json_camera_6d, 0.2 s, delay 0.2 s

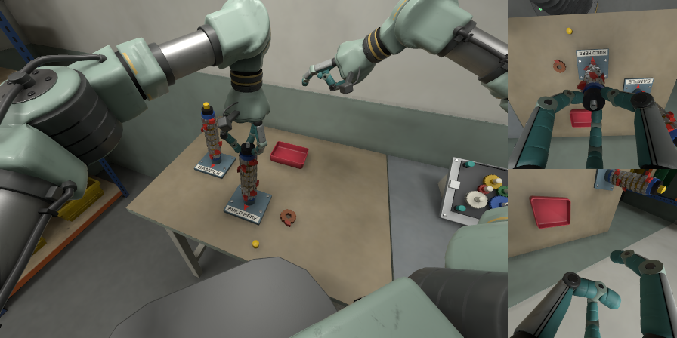R 175 -230 561, -47 13 87, -48 -87 -13, 55, tips 0 28 102, 34 19 147, -35 20 147. L -14 -53 498, 0 71 70, -100 6 -6, 28, tips 0 23 146, 13 -15 145, -23 -5 145. Base. Head -22 45. Camera 551, 0 -70 -71
{"right": {"position": [0.175, -0.230, 0.561], "rotation": [-0.742, 0.477, -0.471, -0.475, -0.870, -0.132], "gripper": 0.055, "thumb": [0.000, 0.028, 0.102], "index": [0.034, 0.019, 0.147], "middle": [-0.035, 0.020, 0.147]}, "left": {"position": [-0.014, -0.053, 0.498], "rotation": [0.083, 0.698, -0.711, -0.997, 0.055, -0.062], "gripper": 0.028, "thumb": [0.000, 0.023, 0.146], "index": [0.013, -0.015, 0.145], "middle": [-0.023, -0.005, 0.145]}, "base": [0.000, 0.000, 0.000], "head": [-0.389, 0.788]}

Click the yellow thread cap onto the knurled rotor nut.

{"right": {"position": [0.175, -0.231, 0.564], "rotation": [-0.742, 0.476, -0.472, -0.475, -0.870, -0.131], "gripper": 0.055, "thumb": [0.000, 0.028, 0.101], "index": [0.034, 0.020, 0.147], "middle": [-0.035, 0.020, 0.147]}, "left": {"position": [-0.014, -0.056, 0.501], "rotation": [-0.794, 0.421, -0.438, -0.608, -0.556, 0.567], "gripper": 0.009, "thumb": [0.000, -0.008, 0.128], "index": [-0.013, 0.017, 0.116], "middle": [0.020, 0.003, 0.119]}, "base": [0.000, 0.000, 0.000], "head": [-0.386, 0.788]}
